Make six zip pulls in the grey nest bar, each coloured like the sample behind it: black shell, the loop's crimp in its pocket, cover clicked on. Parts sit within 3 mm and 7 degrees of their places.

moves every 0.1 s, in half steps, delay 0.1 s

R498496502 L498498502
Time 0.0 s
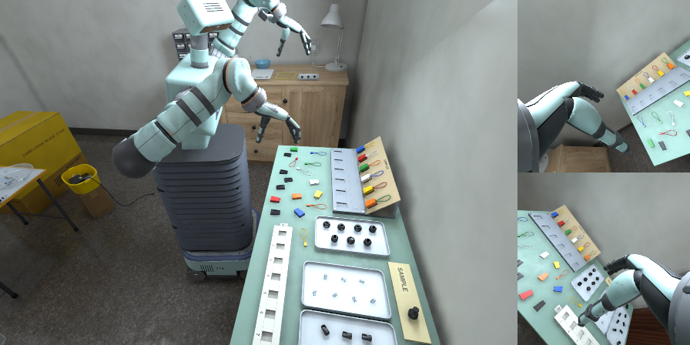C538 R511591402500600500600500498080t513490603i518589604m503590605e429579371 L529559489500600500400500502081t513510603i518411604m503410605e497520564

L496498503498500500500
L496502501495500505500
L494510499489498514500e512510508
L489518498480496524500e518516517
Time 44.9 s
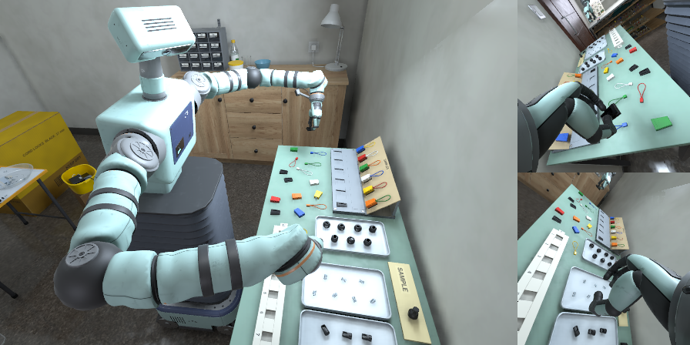C538 R521631330501600500562500578015t514520591i514559591m505536562e436582302 L555642502482598496487502599005t515474591i515450592m505463557e493596546

B508536436
B507532444
B505527452
B504521462
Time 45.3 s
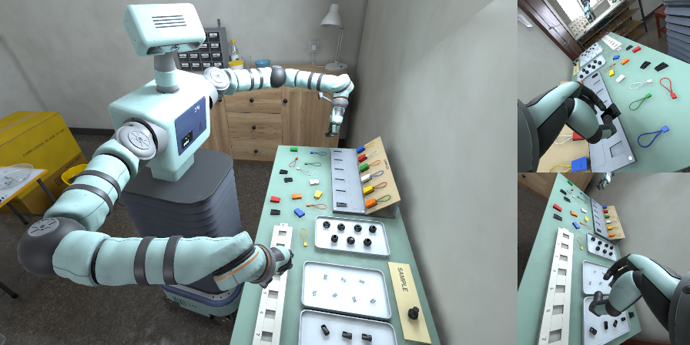C538 R504631326501600500576500564015t514520591i514559591m505536562e415582315 L572642488482598500507502600005t515474591i515450592m505463557e519596543

B503515473
B502509485
hold
hold
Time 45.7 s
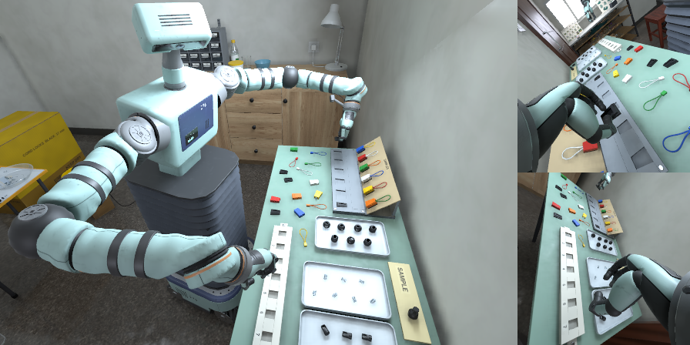C538 R496631325500600500582500558015t514520591i514559591m505536562e407582322 L578643480482598501516502599005t515474591i515450592m505463557e530596540

hold
hold
hold
L500512492
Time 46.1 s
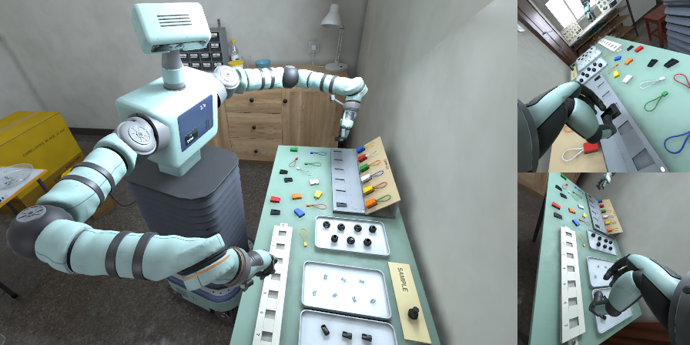C538 R496631325501600500582500558015t514520591i514559591m505536562e407582322 L578642480482598501516502599005t515474591i515450592m505463557e530596540

L503528483
L501548485500502500500
L499562494
L498560498i501503498
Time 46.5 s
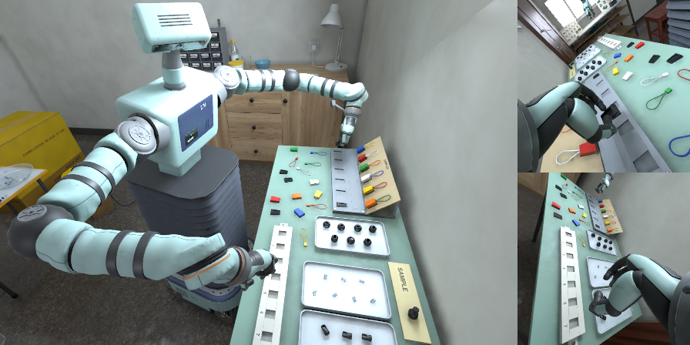C538 R496631325500600500582500558015t514520591i514559591m505536562e407582322 L578649477481598501516502599005t515474591i515450592m505463557e531600537

L496550501
L496536503500502498500
L498522502
L498508500
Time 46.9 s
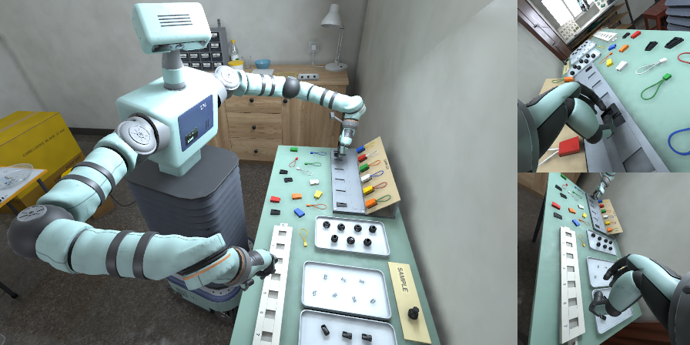C538 R496631325500600500582500558015t514520591i514559591m505536562e407582322 L578661477482598501517502599005t515474591i516450591m505463557e530606534

L498500500
hold
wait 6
L498496498
hold
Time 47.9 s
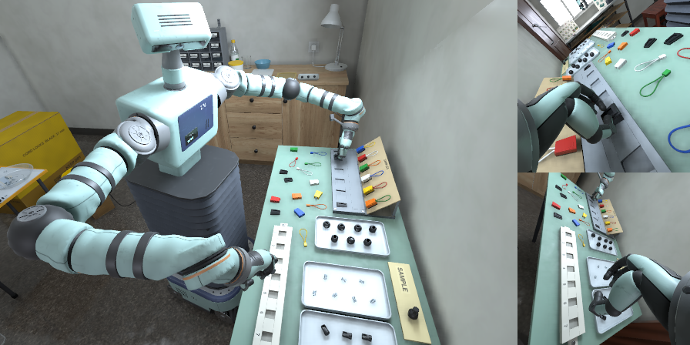C538 R496631325500600500582500558015t514520591i514559591m505536562e407582322 L578662477482598501517502598005t515474591i516450591m505463557e530607534

hold
hold
L498502500504500501500
L498508500507500503500
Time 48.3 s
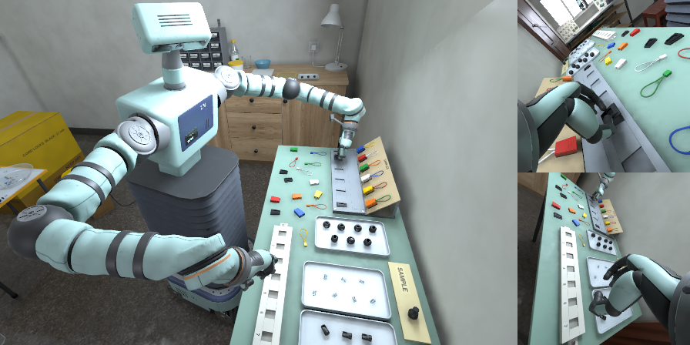C538 R496631325500600500582500558015t514520591i514559591m505536562e407582322 L578662477482598502517501598005t515474591i516450591m505463557e530607534

L498508498509500502500
L498508498509500502500
L498510500
L498510500
